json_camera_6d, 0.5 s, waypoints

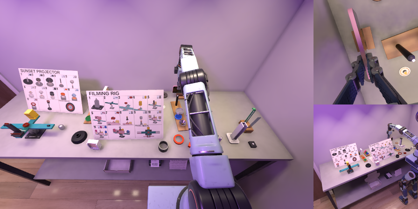R 168 -137 941, 0 63 78, -1 78 -63, 8. Base. Head 0 46. Camera 695, 0 -70 -72
{"arm": {"position": [0.168, -0.137, 0.941], "rotation": [1.000, 0.009, -0.005, -0.010, 0.776, -0.630], "gripper": 0.008}, "base": [0.000, 0.000, 0.000], "head": [0.000, 0.799]}

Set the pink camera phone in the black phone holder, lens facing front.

{"arm": {"position": [0.147, -0.182, 0.852], "rotation": [0.996, -0.068, 0.058, 0.089, 0.776, -0.625], "gripper": 0.000}, "base": [0.000, 0.000, 0.000], "head": [0.001, 0.798]}
